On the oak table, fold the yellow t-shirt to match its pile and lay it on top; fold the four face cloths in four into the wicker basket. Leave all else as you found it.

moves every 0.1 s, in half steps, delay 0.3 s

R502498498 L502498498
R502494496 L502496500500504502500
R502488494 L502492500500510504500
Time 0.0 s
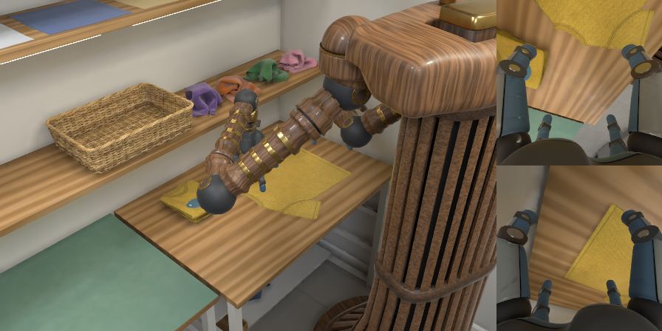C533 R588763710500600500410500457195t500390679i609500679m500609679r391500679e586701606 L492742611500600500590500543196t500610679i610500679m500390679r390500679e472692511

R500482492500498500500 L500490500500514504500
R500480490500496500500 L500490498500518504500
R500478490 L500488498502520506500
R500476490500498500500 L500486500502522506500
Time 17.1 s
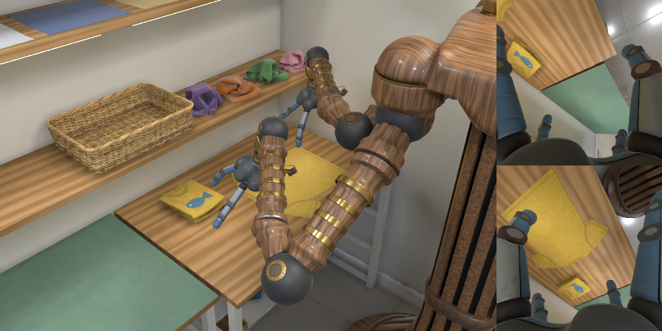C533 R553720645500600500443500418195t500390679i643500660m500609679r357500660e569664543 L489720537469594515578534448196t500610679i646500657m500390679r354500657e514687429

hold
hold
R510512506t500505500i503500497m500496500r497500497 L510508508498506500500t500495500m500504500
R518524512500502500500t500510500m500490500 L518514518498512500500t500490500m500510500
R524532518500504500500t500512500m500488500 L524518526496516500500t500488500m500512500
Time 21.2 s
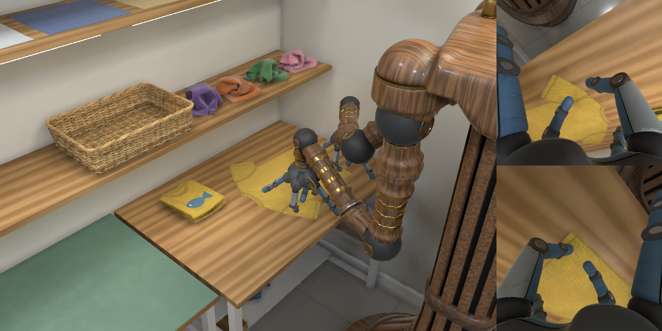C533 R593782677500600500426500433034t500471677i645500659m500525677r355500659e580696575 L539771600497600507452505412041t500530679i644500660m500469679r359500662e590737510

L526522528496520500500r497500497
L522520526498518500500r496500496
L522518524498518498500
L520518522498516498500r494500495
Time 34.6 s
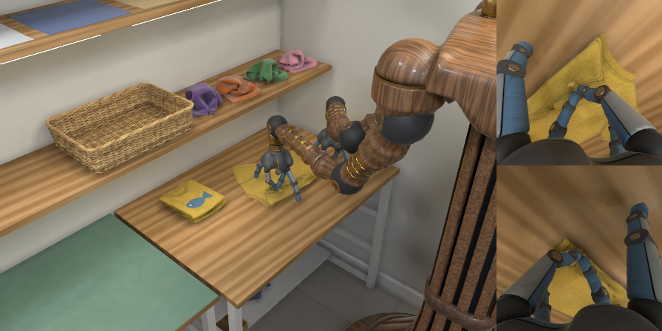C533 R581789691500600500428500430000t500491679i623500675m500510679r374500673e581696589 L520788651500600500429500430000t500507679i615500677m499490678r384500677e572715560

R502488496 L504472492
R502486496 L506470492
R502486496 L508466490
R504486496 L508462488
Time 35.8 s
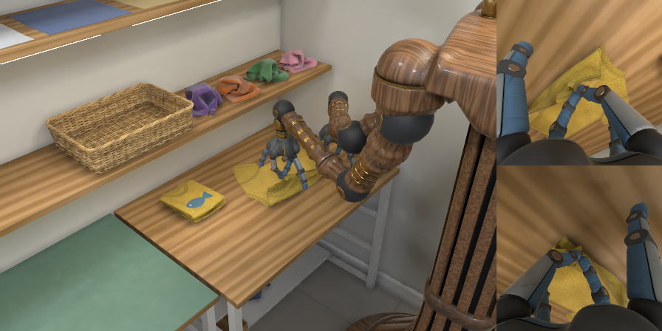C533 R583782689500600500428500430000t500491679i623500675m500510679r374500673e580694586 L526768644500600501429500430000t500507679i615500677m499490678r384500677e576719555

R508500490 L524504472
R510504490 L524514472
R510506490 L524518474
R508506492 L520520478
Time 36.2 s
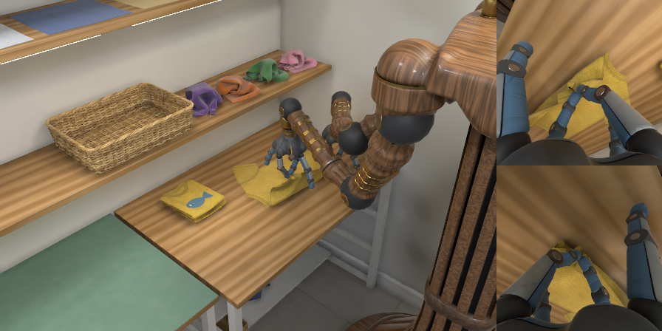C533 R586782687499600500428500430000t500491679i623500675m500510679r374500673e579694584 L531764638500600500429500430000t500507679i615500677m499490678r384500677e578723550

R506506494 L516520480
R504506494 L514516484
L510508490
R502498498
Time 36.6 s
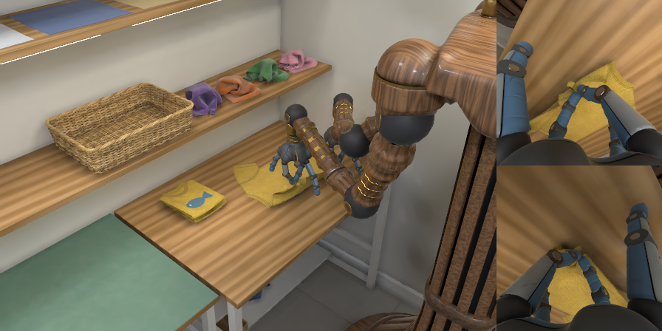C533 R588783685500600500428500430000t500491679i623500675m500510679r374500673e580695582 L536769633500600500429500430000t500507679i615500677m499490678r384500677e580727544

hold
hold
hold
hold
R502500496 L508506490
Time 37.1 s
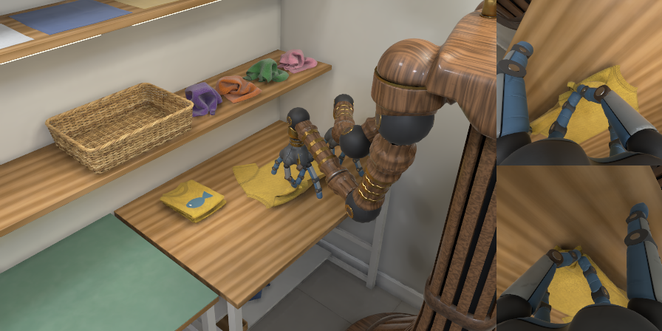C533 R588784685500600500428500430000t500491679i623500675m500510679r374500673e581696582 L538770632500600500429500430000t500507679i615500677m499490678r384500677e581728541

R506502492 L516512482
R508504490 L522518476
R508504490 L526520472
R510506492 L530524470
R512506492 L532528470
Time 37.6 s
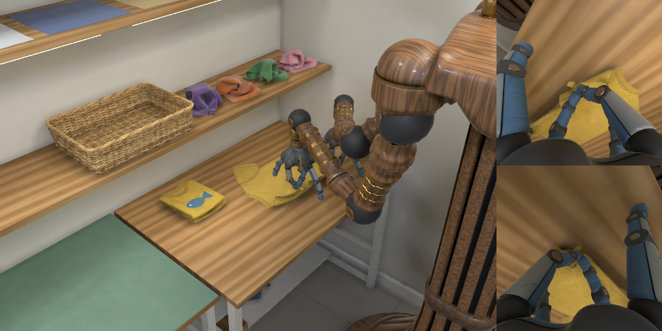C533 R588784684500600500428500430000t500491679i623500675m500510679r374500673e581696581 L539772630500600500429500430000t500507679i615500677m499490678r384500677e581729538

R512506490 L530528470
R510506488e502500496 L532528472
R510506490e500500498 L530528472
R508506490 L526526474
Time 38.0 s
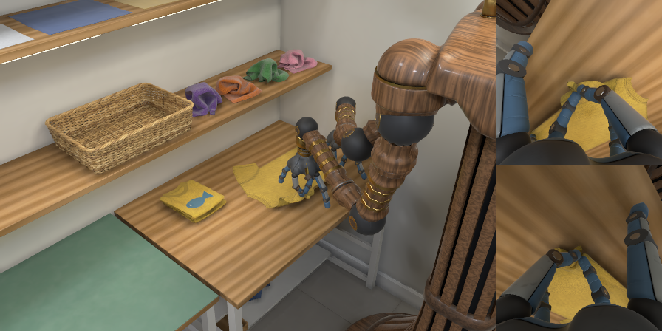C533 R590786683500600500428500430000t500491679i623500675m500510679r374500673e582698580 L545778624500600500429500430000t500507679i615500677m499490678r384500677e583733530

R508506492 L524522480
R506502494 L518516484
R504500496 L510508490
hold
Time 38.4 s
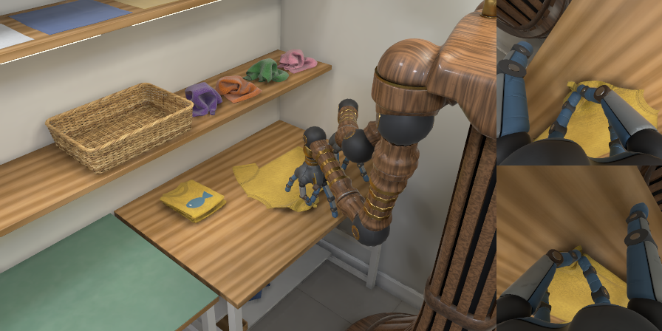C533 R592787681500600500428500430000t500491679i623500675m500510679r374500673e582698578 L552784618500600500429500430000t500507679i615500677m499490678r384500677e584735521

R500496502 L494492504
R498494504 L486486510
R494494504 L482484512
R494494506 L480482514
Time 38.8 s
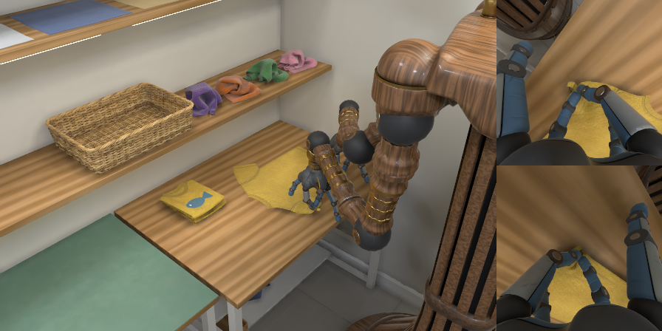C533 R593788680500600500428500430000t500491679i623500675m500510679r374500673e583699578 L554786616500600500429500430000t500507679i615500677m499490678r384500677e584736518

R494492506 L478478518
R492490506 L478478518
R490490508 L474476520
R490490508 L470476524
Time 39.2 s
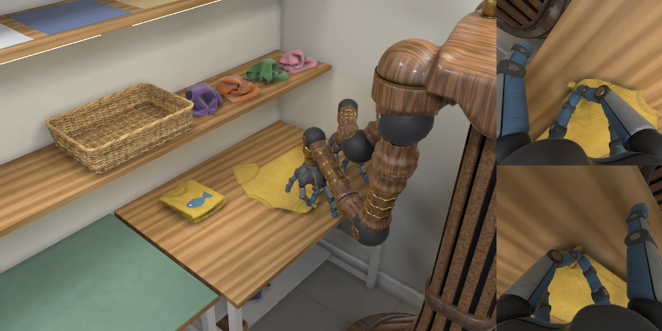C533 R592787681500600500428500430000t500491679i623500675m500510679r374500673e582698579 L550783619500600500429500430000t500507679i615500677m499490678r384500677e583735523

R490492508 L468476528
R490492510 L466478528
R490492512e494490518 L466480530
R488494512e494490518 L464484530
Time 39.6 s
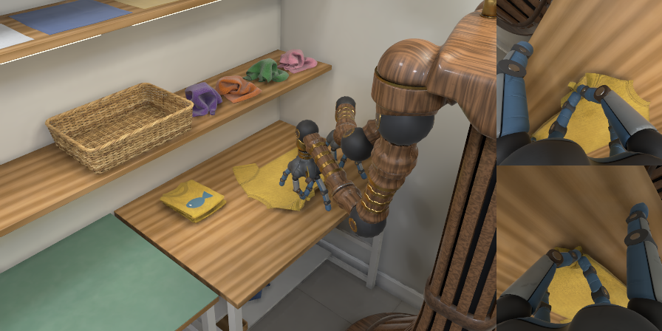C533 R590785683500600500428500430000t500491679i623500675m500510679r374500673e582697580 L544778624500600500429500430000t500507679i615500677m499490678r384500677e582732530

R488498510e496494516 L464492532
R488500510 L464500532
R488502510 L466506532
R490504510 L466512530e488476538
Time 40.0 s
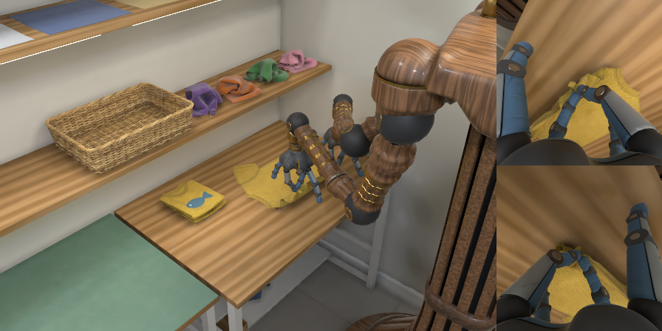C533 R587784686500600500428500430000t500491679i623500675m500510679r374500673e580696583 L537774632500600500429500430000t500507679i615500677m499490678r384500677e580728540

R490504510 L470518528e490478536
R490506508 L474520526
R492506506 L476522520
R494508506 L478524518
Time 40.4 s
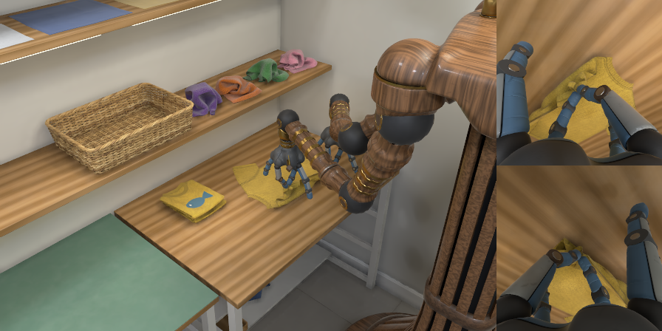C533 R584785688500600500428500430000t500491679i623500675m500510679r374500673e580695586 L529776639500600499429500430000t500507679i615500677m499490678r384500677e577724548

R494506504 L482522516
R496506504 L484522512
R496506504 L486518510
R498504502 L490514508
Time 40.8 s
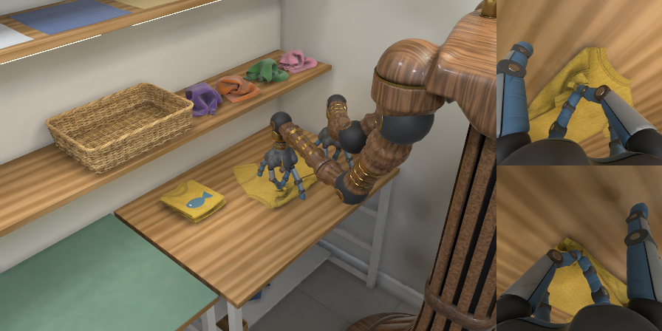C533 R582787691500600500428500430000t500491679i623500675m500510679r374500673e581695588 L523782645500600499429500430000t500507679i615500677m499490678r384500677e574720554

R498500500 L494508504
R500500500
hold
R502498498
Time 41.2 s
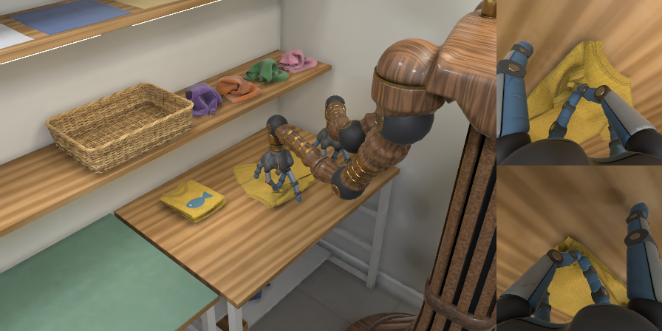C533 R581788692500600500428500430000t500491679i623500675m500510679r374500673e581696589 L520786648500600499429500430000t500507679i615500677m499490678r384500677e572718557

hold
hold
Rt500529479i508500495m500459466r495500496 Lt500473479i503500499m501538469r497500499
Rt500513489m500478483r490500493 Lt500488489i515500492m501520484r485500492
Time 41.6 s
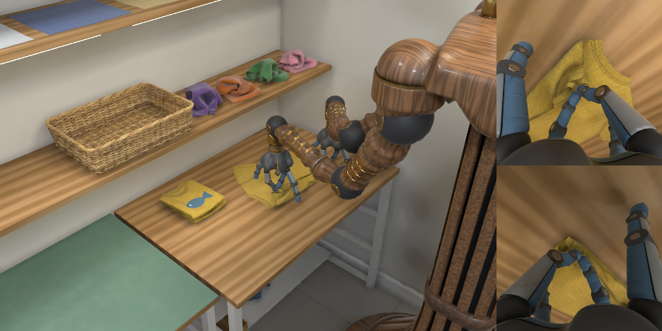C533 R581789692500600500428500430000t500491679i623500675m500510679r374500673e581696589 L520787648500600500429500430000t500507679i615500677m499490678r384500677e571718557

Rt500494498i515500489m500502496r483500487 Lt500507498i521500487m501497498r483500491
Rt500488500i519500485m500511500r484500488 Lt500514500i524500484m502487501r474500483
Rt500486501i517500486m500514501r490500492 Lt500515501i519500487m502485503
Rt500491502i514500489m500513503 Lt500510502m501488503r490500492
Rt500497501m500505501r495500495 Lt500502501m500496502r496500496
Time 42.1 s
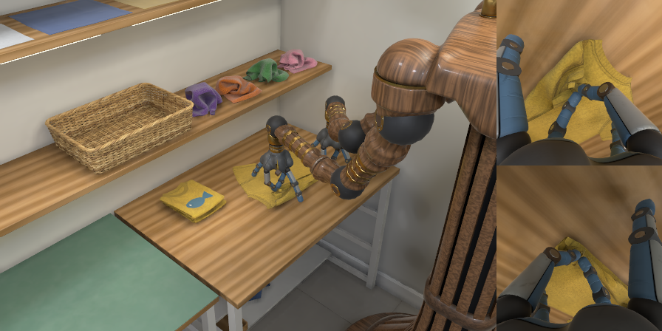C533 R581789692500600500428500430002t500488677i631500670m500510677r365500667e581696589 L520787648500600500429500430001t500511677i631500668m499490676r370500670e571718557

Rt500501500i505500496
Rm500499500 Lm500501500r497500497
Lr495500496
hold
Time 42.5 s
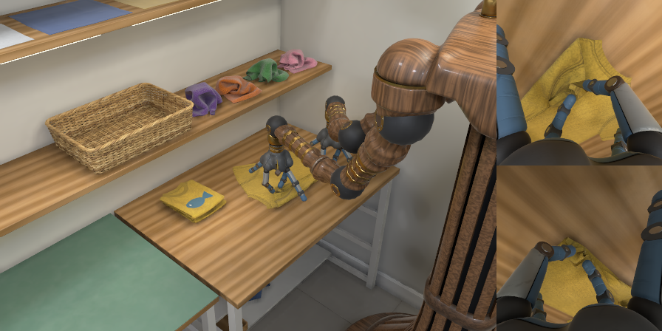C533 R581789692500600500428500430026t500477679i645500658m500523679r357500660e581696589 L519787648500600500429500430026t500523679i646500658m500477679r357500660e571718557

Ri502500498 Lr497500497
hold
hold
hold
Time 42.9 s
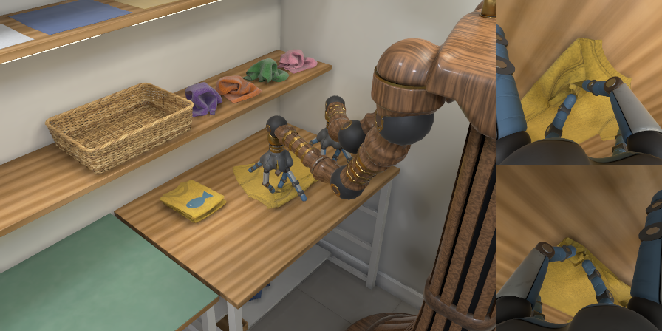C533 R581789692500600500428500430024t500478679i644500659m500522679r354500657e581696589 L519787648500600500429500430024t500522679i646500658m500478679r354500658e571718557

hold
R508494492 L518496494
R514492486 L534494488
R516494484e498498492 L538500488
R514500482 L536506490
R512506486 L534516492
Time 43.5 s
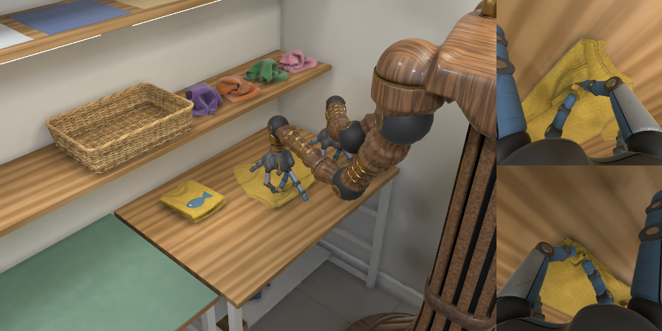C533 R582788691500600500428500430024t500478679i644500659m500522679r354500657e581696589 L522786647500600500429500430024t500522679i646500658m500478679r354500657e572718556

R510512490 L528522494
R500508500 L508514504
R490502510 L486502514502500502500
R484498514 L478498520
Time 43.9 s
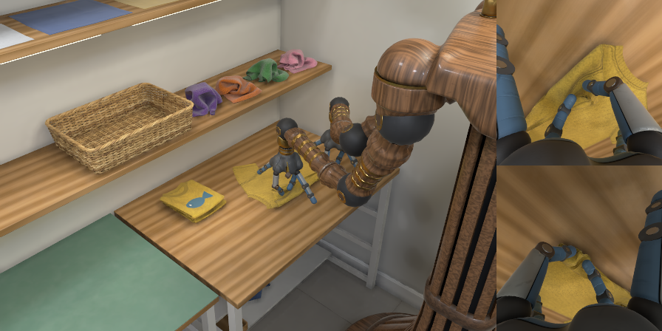C533 R585789688500600500428500430024t500478679i644500659m500522679r354500657e581696586 L530789645500600500429500430024t500522679i646500658m500478679r354500657e576721552

R484498514 L478498520502500502500
R484498514 L478498518504500502500
R484498514e496490524 L478496518504500502500
R482498514 L478498518
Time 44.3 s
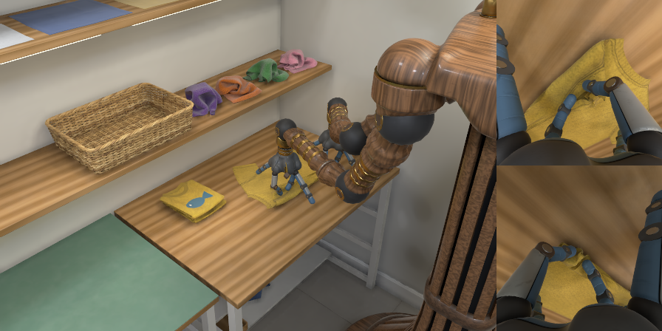C533 R582790690500600500428500430024t500478679i644500659m500522679r354500657e582697588 L527790649499600500429499430024t500522679i646500658m500478679r354500657e575720554

R482496514 L478498518502500502500
R484498516 L478498518502500504500
R484498516 L478498518504500504500
R484498514 L480496520
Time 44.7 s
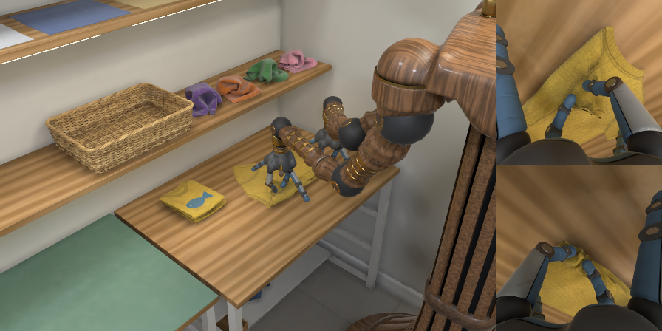C533 R578790694500600500428500430024t500478679i644500659m500522679r354500657e581695592 L522790654498600502429500430024t500522679i646500658m500478679r354500657e572716558

R484498514 L478496518502500502500
R484498514 L478496518502500504500
R484498514e498490526 L478498518
R484498514e498488526 L478498518504500502500
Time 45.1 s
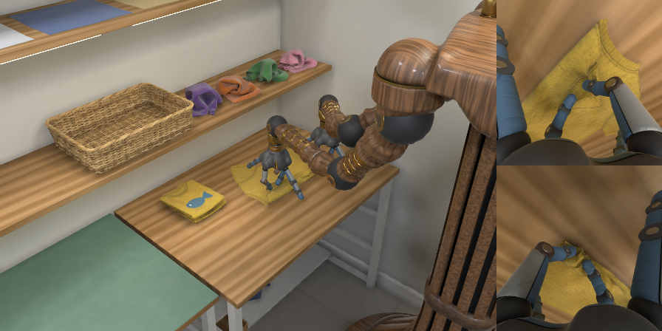C533 R575790698500600500428500430024t500478679i644500659m500522679r354500657e581694596 L517790658496600504429500430024t500522679i646500658m500478679r354500657e569713562

R482496512 L478494518504500502500
R486484512502500502500m500499500 L486482510504500504500
R490470510504500502500 L494466506506500506500e508500506
R492458506504500504500 L502458498506500506500
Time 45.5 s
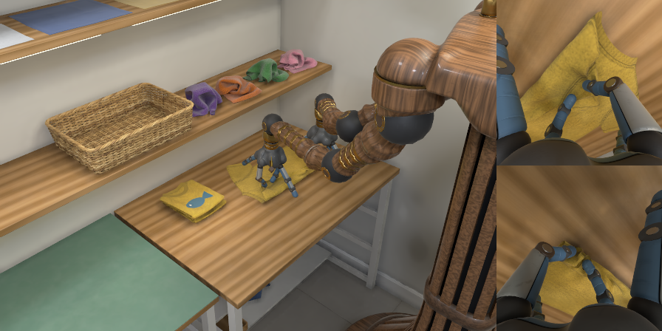C533 R571790701500600500428500430024t500478679i644500659m500522679r354500657e581692600 L512790663494600505429500430024t500522679i646500658m500478679r354500657e565708567

R492452502504500506500 L508450492506500506500
R496450500506500506500e486482492 L512450484506500508500
R500450498506500504500e484482490 L520454478506500508500
R502454496504500504500e488486492 L524462476506500506500
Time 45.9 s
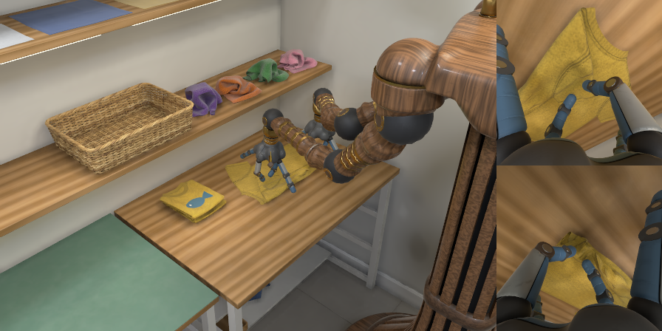C533 R568783704498600502428500430024t500478679i644500659m500521679r354500657e579690601 L510783665490599509429500430024t500522679i646500658m500478679r354500657e567709566

R504464496502500502500e494492494 L522470478504500504500
R502478496e496494500 L512482488
L504494496
R500500500500500500500
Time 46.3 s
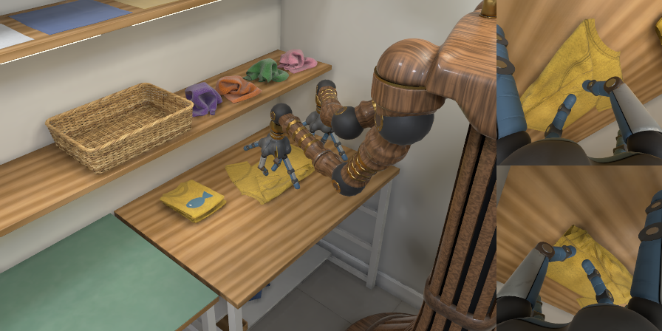C533 R568773704494600506428499430023t500478679i644500659m500521679r354500657e576687597 L514773661485598514429499430024t500522679i646500658m500478679r354500657e573716559

hold
Rt500497500m500503500 L502498496500498500500t500502500m500498500
R500498498500506500500t500492500m500509500 L500498492500492498500t500508500m500492500
R496500498500514500500t500486500m500514500 L498500488500486498500t500513500m500487500
